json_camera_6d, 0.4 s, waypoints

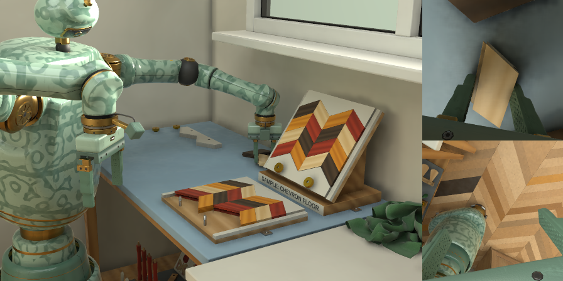R -211 96 1117, 0 96 29, -29 27 -92, 110. L 178 61 1906, 0 96 28, 100 1 -7, 43. Base. Camera 628, 0 -96 -29
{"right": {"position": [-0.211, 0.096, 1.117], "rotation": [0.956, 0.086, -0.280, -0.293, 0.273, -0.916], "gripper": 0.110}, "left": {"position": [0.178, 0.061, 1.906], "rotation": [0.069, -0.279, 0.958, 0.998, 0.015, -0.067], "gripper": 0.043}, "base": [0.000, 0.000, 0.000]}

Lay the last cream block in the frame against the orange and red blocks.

{"right": {"position": [-0.211, 0.096, 1.116], "rotation": [0.956, 0.085, -0.280, -0.293, 0.273, -0.916], "gripper": 0.110}, "left": {"position": [0.132, 0.026, 1.860], "rotation": [0.322, -0.265, 0.909, 0.947, 0.084, -0.311], "gripper": 0.030}, "base": [0.000, 0.000, 0.000]}
